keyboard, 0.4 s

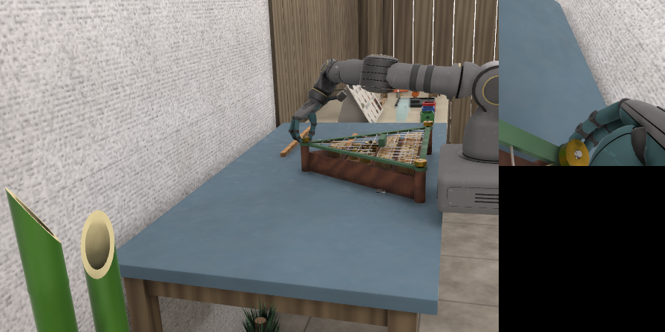R 139 387 1558, 0 100 0, -96 0 -28, 20, tips 12 24 104, 20 57 105, 5 57 104. Base. Camera 491, -2 28 96, 100 8 0

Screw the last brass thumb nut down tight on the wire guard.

> e18 x15 thumb -1 -7 5 index 0 3 2 middle 0 1 1
